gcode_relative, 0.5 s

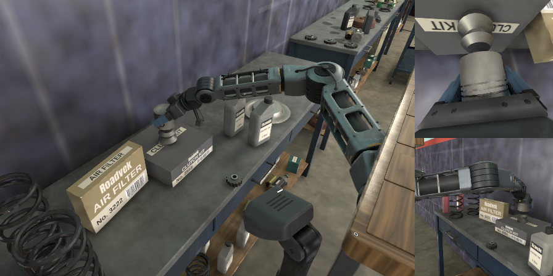R 1062 -92 193, 74 27 -61, -34 94 0, 83. Camera 397 501 759, 48 -63 -61, -80 -60 0

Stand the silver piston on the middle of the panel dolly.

G91 G1 X0.8 Y-1.0 Z-20.4 A0.0 B0.0 C0.0 S73.4
